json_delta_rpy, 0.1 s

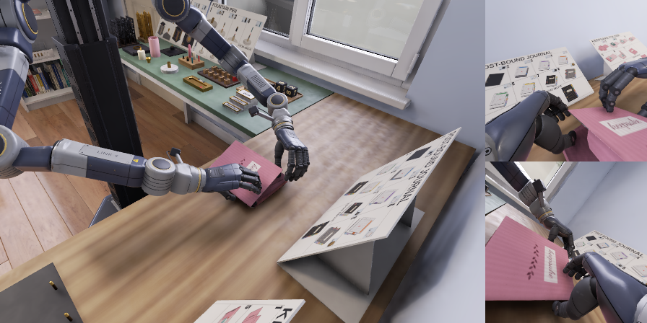R 548 85 786, 26 49 -83, 40 73 55, 57, tips 15 11 125, 21 82 126, 4 83 126, -12 83 121, -28 85 109. L 590 206 798, 33 -52 -79, -85 20 -49, 29, tips 15 -26 124, 21 -70 125, 4 -70 125, -12 -71 122, -28 -73 109. Base. Camera 899 -300 1324, -52 56 -64, 70 71 5

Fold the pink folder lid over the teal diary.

{"right": {"position": {"x": 0.8, "y": 2.1, "z": 1.0}, "grip": 0.60}, "left": {"grip": 0.57}}
